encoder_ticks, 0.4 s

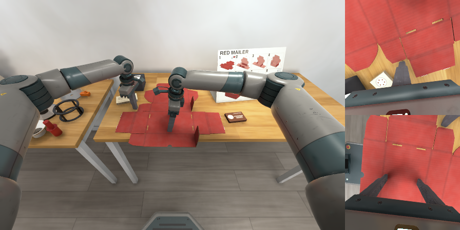R joints 85 18 -92 95 86 -79 -13, 597 14 16, 0 15 -99, 100 -1 0, 106. L joints 85 32 -91 78 87 -85 -57, 709 224 14, 0 0 -100, -98 21 0, 0. Torso joints 620. Base. Head 0 46. Camera 134 1 546, 69 0 -72, 0 -100 0
3010,2258,1004,3130,3028,1152,1902,106,3019,2415,1008,2930,3039,1079,1402,0,620,0,0,2048,2048,2572

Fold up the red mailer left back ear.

2996,2256,995,3127,3012,1164,1902,106,3019,2402,1009,2920,3039,1076,1404,0,618,0,0,2048,2047,2572
